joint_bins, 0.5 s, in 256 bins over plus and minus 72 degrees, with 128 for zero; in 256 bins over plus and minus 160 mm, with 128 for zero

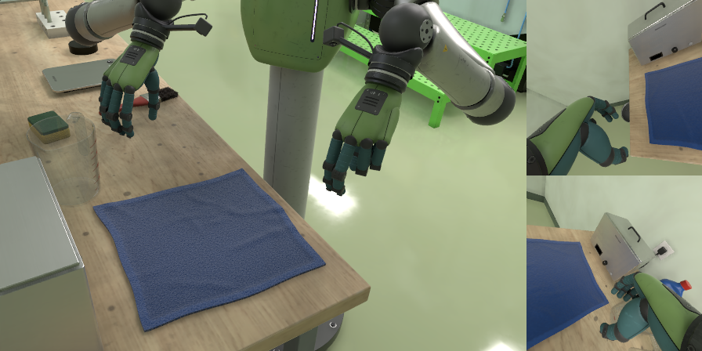R joints 68 35 -58 111 42 -100 64, 564 -132 1071, 1 0 -100, 99 -11 1, 57, tips 15 11 124, 21 82 126, 4 82 125, -12 82 122, -27 88 109. L joints 59 44 -36 99 53 -89 24, 613 261 1102, 1 0 -100, -98 19 -1, 55, tips 15 -12 124, 24 -80 126, 6 -82 125, -10 -40 66, -21 -39 60. Camera 1219 337 1511, -77 -26 -58, -36 93 5

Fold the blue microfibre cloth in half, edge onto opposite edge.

124 115 119 126 113 111 158 113 128 130 128 128 126 128 128 127 128 128 126 128 128 123 128 134 104 119 94 131 146 95 96 129 120 127 128 133 127 127 132 127 128 128 128 128 128 127
